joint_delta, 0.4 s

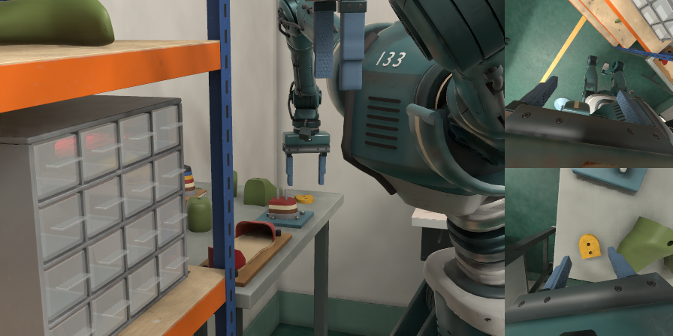R joints -34 120 -76 77 32 44 163, 79 -722 54, 1 0 -100, 100 0 1, 68. L joints 125 55 -68 127 -38 113 -92, 226 201 399, 0 -1 -100, 0 -100 1, 110. Torso joints 379. Base. Camera 394 908 460, -11 -97 -22, -99 11 -1

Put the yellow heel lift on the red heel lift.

R467447559472482462518500
